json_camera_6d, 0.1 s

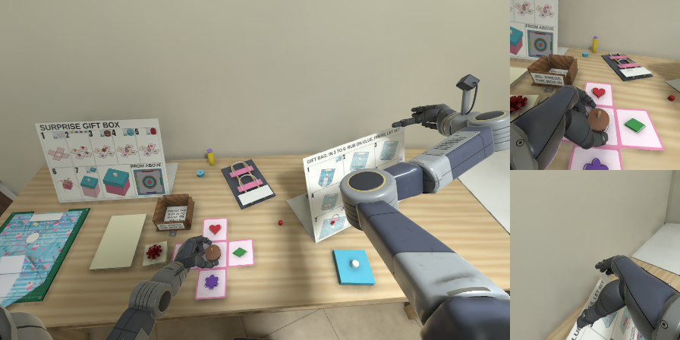R 459 -158 670, -50 -8 86, 79 -45 42, 96, tips 15 -12 123, 21 106 124, 4 106 125, -13 107 122, -28 104 102. L -138 261 703, 60 32 73, 41 67 -62, 37, tips 15 -11 124, 15 -82 125, 6 -43 74, -10 -41 65, -21 -39 59. Base. Camera 1471, 0 -69 -73
{"right": {"position": [0.459, -0.158, 0.670], "rotation": [-0.352, -0.892, -0.283, 0.790, -0.445, 0.422], "gripper": 0.096, "thumb": [0.015, -0.012, 0.123], "index": [0.021, 0.106, 0.124], "middle": [0.004, 0.106, 0.125], "ring": [-0.013, 0.107, 0.122], "little": [-0.028, 0.104, 0.102]}, "left": {"position": [-0.138, 0.261, 0.703], "rotation": [0.685, -0.676, -0.272, 0.410, 0.666, -0.623], "gripper": 0.037, "thumb": [0.015, -0.011, 0.124], "index": [0.015, -0.082, 0.125], "middle": [0.006, -0.043, 0.074], "ring": [-0.010, -0.041, 0.065], "little": [-0.021, -0.039, 0.059]}, "base": [0.000, 0.000, 0.000]}

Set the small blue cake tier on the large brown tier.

{"right": {"position": [0.459, -0.158, 0.670], "rotation": [-0.352, -0.892, -0.283, 0.790, -0.445, 0.422], "gripper": 0.096, "thumb": [0.015, -0.012, 0.123], "index": [0.021, 0.106, 0.124], "middle": [0.004, 0.106, 0.125], "ring": [-0.013, 0.107, 0.122], "little": [-0.028, 0.104, 0.102]}, "left": {"position": [-0.135, 0.239, 0.689], "rotation": [0.668, -0.697, -0.260, 0.441, 0.653, -0.616], "gripper": 0.037, "thumb": [0.015, -0.010, 0.124], "index": [0.015, -0.082, 0.125], "middle": [0.006, -0.043, 0.074], "ring": [-0.010, -0.041, 0.065], "little": [-0.021, -0.039, 0.058]}, "base": [0.000, 0.000, 0.000]}
